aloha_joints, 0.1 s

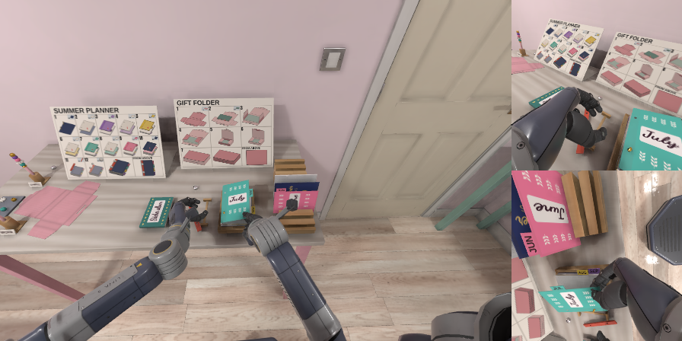R joints -56 9 26 102 -13 -74 167, 497 -8 79, 82 48 -31, -12 -39 -91, 0, tips 12 43 123, 21 52 125, 6 54 125, -10 43 56, -22 42 51. L joints 69 42 -116 104 -25 -54 134, 533 147 83, 60 -48 -65, -70 -70 -13, 29, tips 15 -25 124, 24 -69 125, 6 -69 125, -10 -40 66, -21 -39 59. Torso joints 601. Base. Camera 114 -6 665, 71 -6 -70, -8 -100 0
[1.208, 0.737, -2.021, 1.823, -0.429, -0.935, 2.336, 0.31, 0.015, -0.025, 0.124, 0.024, -0.069, 0.125, 0.006, -0.069, 0.125, -0.010, -0.040, 0.066, -0.021, -0.039, 0.059, -0.972, 0.154, 0.458, 1.785, -0.222, -1.292, 2.922, 0.00, 0.012, 0.043, 0.123, 0.021, 0.052, 0.125, 0.006, 0.054, 0.125, -0.010, 0.043, 0.056, -0.022, 0.042, 0.051, 0.601, 0.000, 0.000, 0.000]

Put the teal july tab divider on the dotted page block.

[1.208, 0.737, -2.020, 1.823, -0.428, -0.934, 2.336, 0.31, 0.015, -0.025, 0.124, 0.024, -0.069, 0.125, 0.006, -0.069, 0.125, -0.010, -0.040, 0.066, -0.021, -0.039, 0.059, -0.986, 0.156, 0.450, 1.780, -0.250, -1.298, 2.969, 0.00, 0.014, 0.069, 0.110, 0.020, 0.037, 0.118, 0.005, 0.038, 0.116, -0.011, 0.043, 0.056, -0.021, 0.041, 0.051, 0.601, 0.000, 0.000, 0.000]
